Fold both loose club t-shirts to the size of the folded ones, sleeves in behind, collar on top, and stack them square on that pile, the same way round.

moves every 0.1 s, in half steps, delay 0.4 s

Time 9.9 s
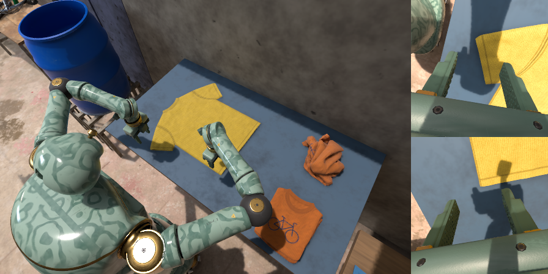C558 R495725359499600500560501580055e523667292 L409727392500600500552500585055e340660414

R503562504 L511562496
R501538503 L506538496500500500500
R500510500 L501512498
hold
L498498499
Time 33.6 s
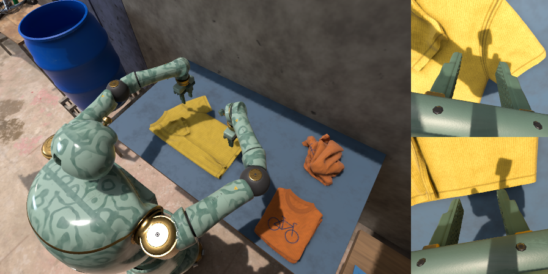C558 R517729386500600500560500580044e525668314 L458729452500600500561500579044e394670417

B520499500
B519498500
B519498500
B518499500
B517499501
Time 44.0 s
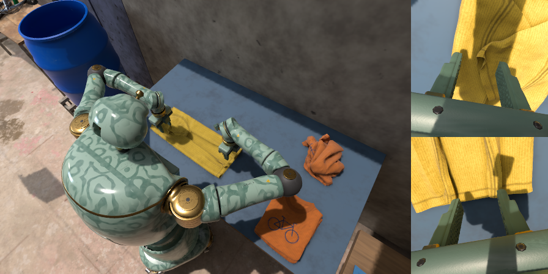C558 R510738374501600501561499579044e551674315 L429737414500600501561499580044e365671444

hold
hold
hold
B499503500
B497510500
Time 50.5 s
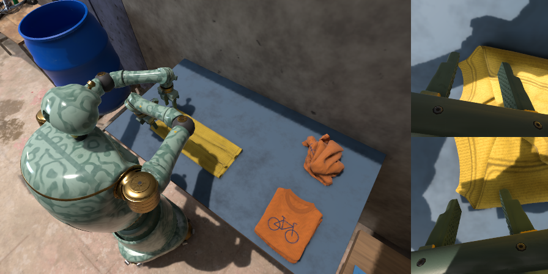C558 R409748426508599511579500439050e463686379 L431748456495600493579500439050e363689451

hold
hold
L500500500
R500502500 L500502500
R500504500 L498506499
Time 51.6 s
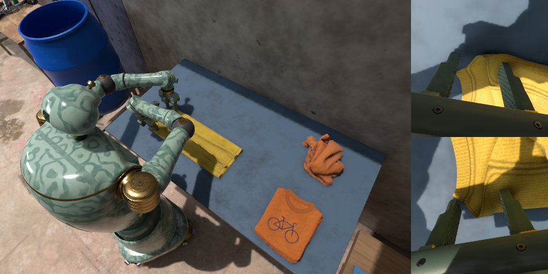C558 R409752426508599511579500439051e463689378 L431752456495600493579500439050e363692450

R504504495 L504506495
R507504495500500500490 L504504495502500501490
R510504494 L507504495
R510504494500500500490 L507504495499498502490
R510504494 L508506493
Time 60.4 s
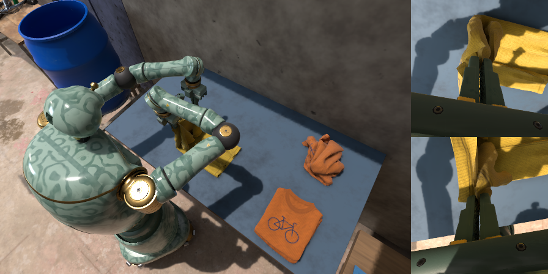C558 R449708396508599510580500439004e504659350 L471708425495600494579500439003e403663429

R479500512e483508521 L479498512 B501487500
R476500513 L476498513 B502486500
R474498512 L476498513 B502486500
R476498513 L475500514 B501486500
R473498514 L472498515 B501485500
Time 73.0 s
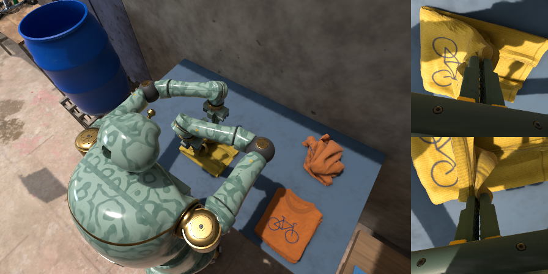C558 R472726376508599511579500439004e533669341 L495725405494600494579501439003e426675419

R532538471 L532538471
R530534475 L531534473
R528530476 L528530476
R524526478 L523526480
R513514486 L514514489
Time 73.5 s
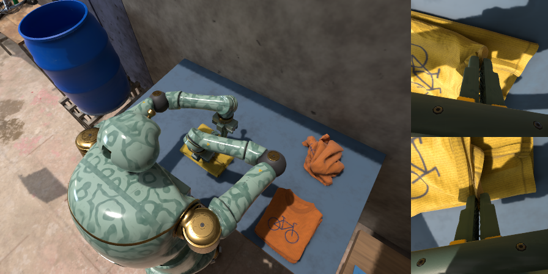C558 R482738368508599511579500439004e542676332 L505738397494600493579500439003e435683411

hold
hold
hold
hold
R504504495 L505504498
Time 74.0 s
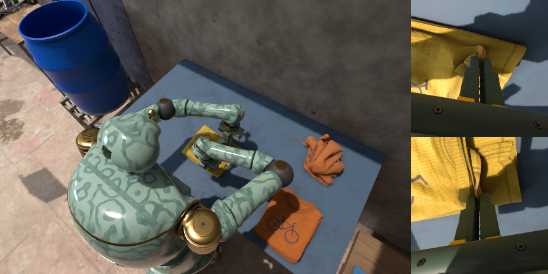C558 R488745363508599511579500439004e547680325 L511745392494600493579500439003e442687404

R508508493501498498513 L511510496500500500514
R512508490 L513510491
R515504487500500500532 L515504487501500498534
R519502485 L519502485
R524500483500500500516 L522500482500500500515
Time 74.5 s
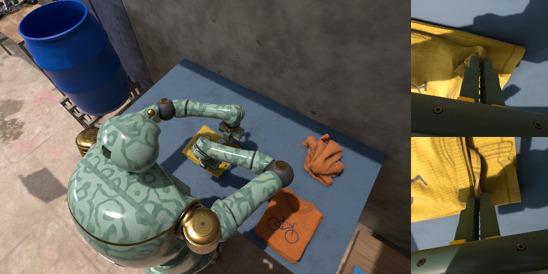C558 R489745362508599511579500439004e548680324 L511745392495600493579500439003e442687403

R525498481 L526498479
R525498481500500500505 L526498479500500500505
R523498480 L523496480
R522496482 L521494484
R518488486 L518488486
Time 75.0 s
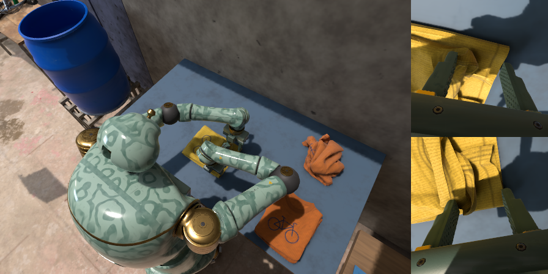C558 R494746358509599511580500439056e551680319 L516747388495600493579500439055e447688398

R514482489 L513482486
R505474494 L505472494
R496464500 L497464501
R487460509 L487460509
R483464512 L482462514
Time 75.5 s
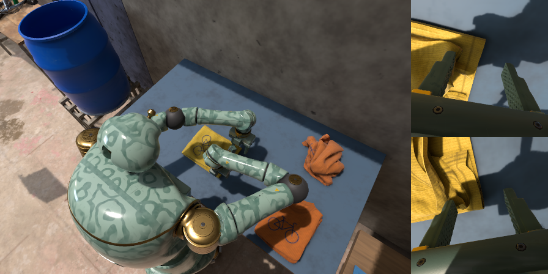C558 R500744354508599511580500440061e556679311 L523745384495600493579500439060e453686390

R487476509 L487478509
L495492502
hold
hold
hold
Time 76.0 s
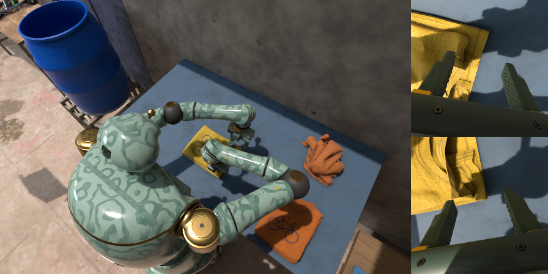C558 R498736355509599511580500439061e555674313 L521736385495600493579500439060e452682394

R497512505503500504505 L490510506503500504505
R492524512505500509510 L482522514505500507510
R492534512504500511500 L481532515507500508500
R493536510505500509500 L485536513509500509500
R496540505504500506500 L490540506505500507500
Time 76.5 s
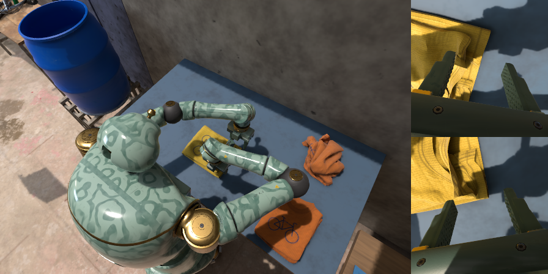C558 R497735356508599511580500440064e555673314 L520736385495600493579500439061e451682395

R497540501 L497540501
R498536499 L500538500
R498530499 L498532499
R498516499 L498518499
hold
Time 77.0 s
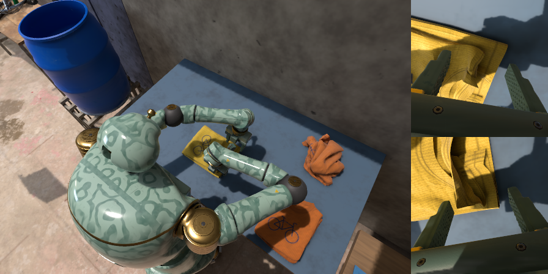C558 R496745358501599515579508440071e555681311 L517745389488599499579509439070e451685393

hold
hold
hold
R500502500 L500502500
R500504500 L500504500
R500506500 L498506499
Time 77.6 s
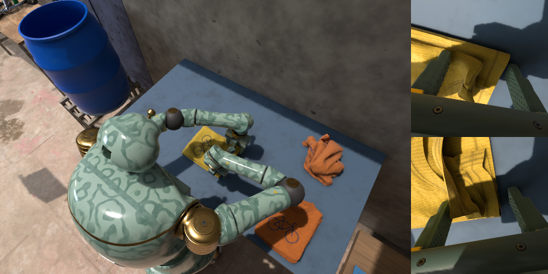C558 R496751358501599515579508440071e555685310 L516751389488599499579509439070e451689391

R500506500 L498506499
R500504500 L498506499
R500504500
L498504499
hold
hold
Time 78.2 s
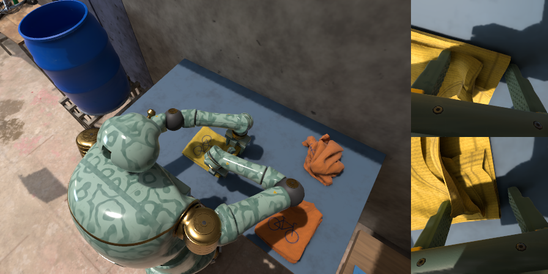C558 R496752358501599515579508440071e554686310 L516752389488599499579509439070e451689391

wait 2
R500504500 L500504500
R499504502 L498506499
R496504503 L496506503
R496504505500500500492 L494504504500500500492
R493504505 L490504506
R492504507498500499491 L491504505500500500490
R493504505 L492504507500500500490
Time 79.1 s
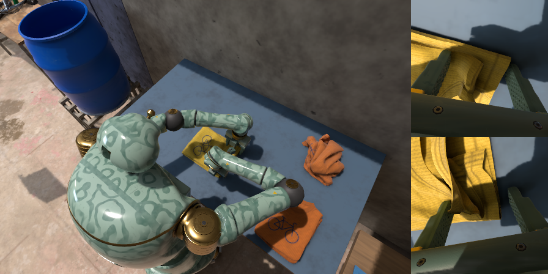C558 R496752358501599515579509440070e554686310 L516753389488599499579509439069e451690391

R494504504501500498490 L493506505498500499491
R493504505501500498490 L491506505
R494506504498500499490 L491506505498500499492
R493504505 L492506507
R494506504498500499493 L493506505500500500492
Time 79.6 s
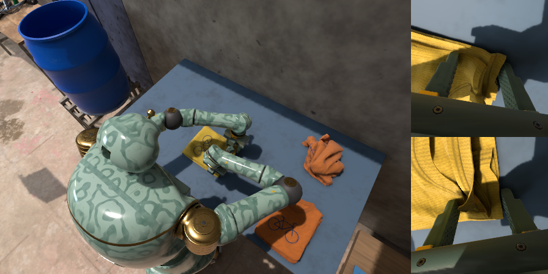C558 R494752360500599515579509440054e553687312 L515753390488599500579509439051e450690393

R493506505 L492506507
R494506504498500499490 L492506507500500500490
R493504505498500499490 L490506506500500500490
R493506505500500500490 L492506507498500499490
R490506506500500500490 L491506509
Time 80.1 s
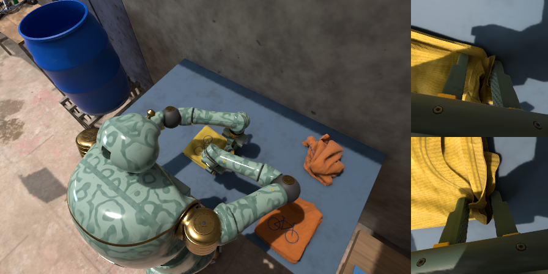C558 R492752361500599515579509440028e552687314 L513753391488599499579509439028e448690395

R490504506498500499493 L489506508500498500494
R493504505498500499493 L492506507500498500494
R496506503500500500494 L495506506500500500495
R497504501500500500494 L496506503502500501495
R498504499500498500495 L496506503502500501495
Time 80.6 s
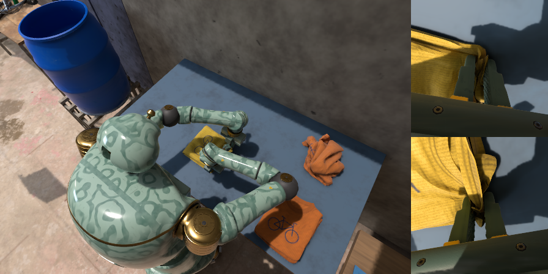C558 R491752362500599515579509439013e551687316 L511752392488599498579508439012e446691398

hold
hold
hold
hold
hold
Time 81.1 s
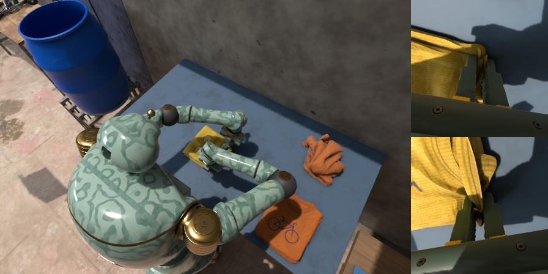C558 R490752363501599515579508440011e550687318 L510752393488599499579509439009e445691398

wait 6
R494492504495498496500 L496490505495496496500
R488478505491498491500 L492472507491492491500
R484466510491498491500 L487460509492494489500
R483460512494498495500 L487456509495496493500
R480456513 L486454511497498496500
R479454516500502500500 L483452512498502499500
R476452517 L481450515
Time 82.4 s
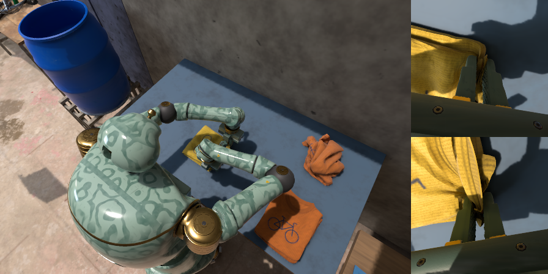C558 R488748364505599511580503441011e548685321 L509749394492600495581503441009e443691402

R476450517500502500500 L481450515500502500500
R480446514500502500500 L480446513500502500500
R483444512 L480444513
R485438508 L481440511
R488434505500496500500 L480434508500496500500
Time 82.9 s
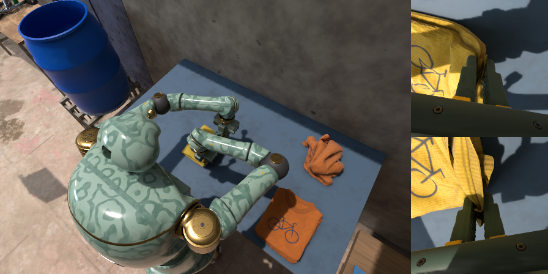C558 R483736368507599510580500440011e544677330 L505736398495600493581500441009e437685409

R490430502500494500500 L481430506500492500500
R491428500500492500500 L483428507500492500500
R494430499500492500500 L486430506499492502500
R496436498500492500500 L487436503499490502500
R501446494500484500500 L492444498500484500500
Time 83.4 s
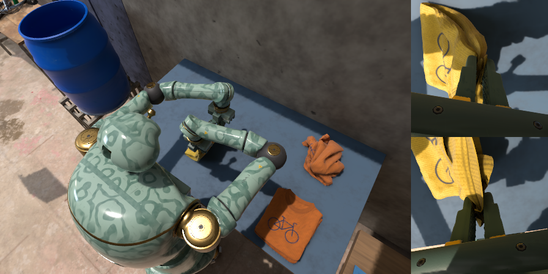C558 R479719371507599510581500441011e540667334 L500719401495600493581500442009e432674415

R508454488500474500500 L495452496500476500500
R520460481498470499500 L497458492500470500500
R530462475500468500500 L497462487500468500500
R537466469500468500500 L494466486500466500500
R541470467500468500500 L495470484500466500500
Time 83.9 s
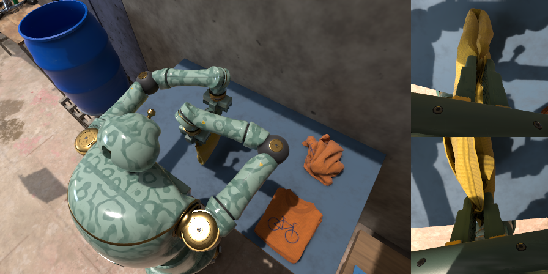C558 R478702370505599511587501451011e540655334 L496702402496600493587500451009e429661417

R542476469500468500500 L493476483500468500500
R540484473498466499500 L493482483500466500500
R539488475498466499500 L494488481500466500500
R538490476499466502500 L495490478499468502500
R538492476499468502500 L497492474499468502500
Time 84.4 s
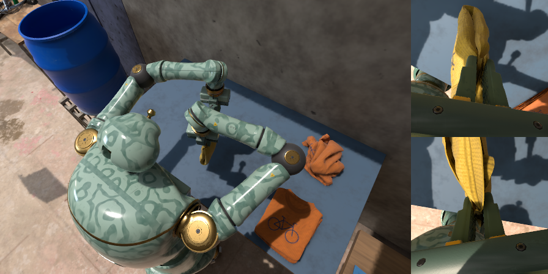C558 R487693363502599512598501478011e547649323 L495693398498600492598500479009e427651417

R541494476500468500500 L501492471500468500500
R537494478500468500500 L499494470500468500500
R536494477500468500500 L499494470500468500500
R535496479500470500500 L501496471500470500500
R534498481500470500500 L501498471500470500500
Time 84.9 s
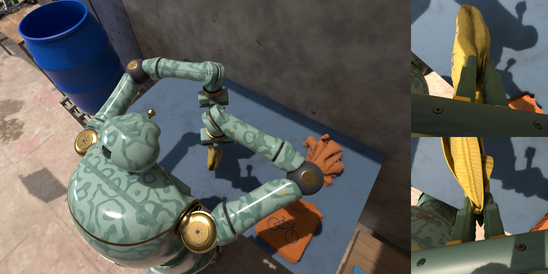C558 R498690357498599512600501509011e555648308 L494690392500600491600500510009e425645416

R530500484500470500500 L498498472500470500500
R527498486500470500500 L498498472500470500500
R526498488498472499500 L497498474500472500500
R527500491498472499500 L499498475500474500500
R526500493500472500500 L499498475500474500500
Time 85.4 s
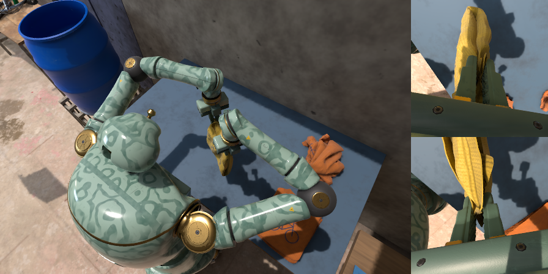C558 R508690351495599511593501537011e560649294 L494690385503600492592500538009e425640414

R523498494500474500500 L501498476500474500500
R522498495500476500500 L499500475498474499500
R521498497500476500500 L499498475498476499500
R521500499501478498500 L500498478499478502500
R519500498500478500500 L499500479499480502500
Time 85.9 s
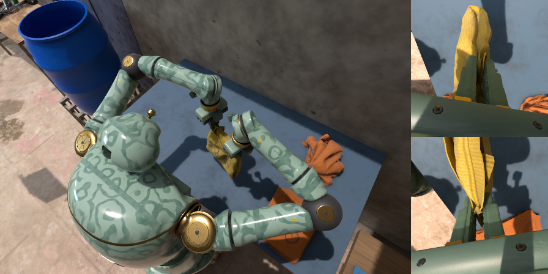C558 R516690348492599509580501560011e561649287 L494689378505600494580500560009e426635411

R517498497502480501500 L501500480500480500500
R513498500502482501500 L500498482500482500500
R509498500 L499498488500490500500
R503500499 L497500496500496500500
hold
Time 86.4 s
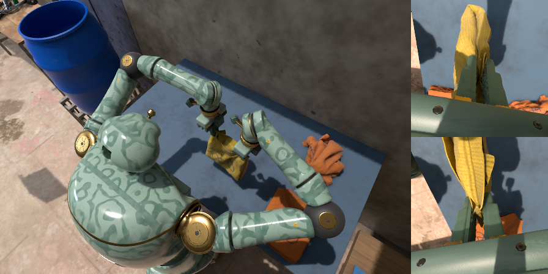C558 R521690348490599507566501575011e562650283 L494690372506600494565500576008e427631408

L500498500
R498498499500498500500
hold
hold
hold
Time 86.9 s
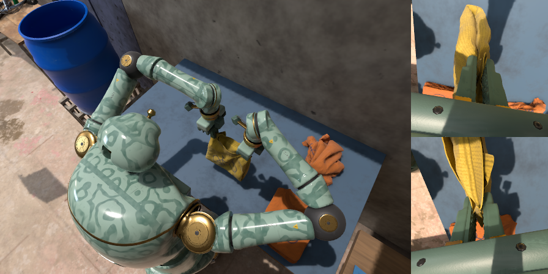C558 R523690348490599507562500579011e562650281 L494690370507600495560500580008e427629407

hold
hold
hold
hold
hold
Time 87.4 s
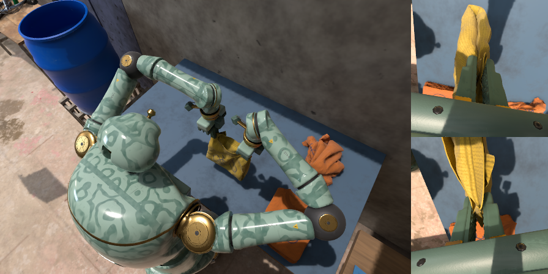C558 R523690348490599507561500579011e562650281 L494689370507600495561500580008e427629407

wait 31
B499498500
B498493500
B496487500
B494481500
B492475499
B490469499
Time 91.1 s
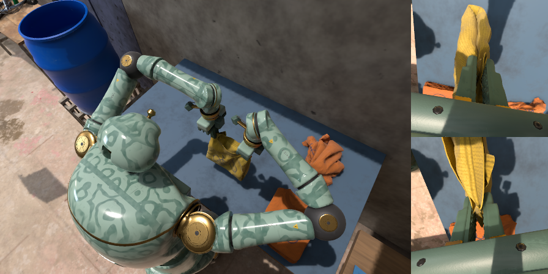C558 R523690348490599507561500579011e562650281 L495689370507600494561500580008e428629407

B489465500
B488461500
B486457499
B486455499
B485453500
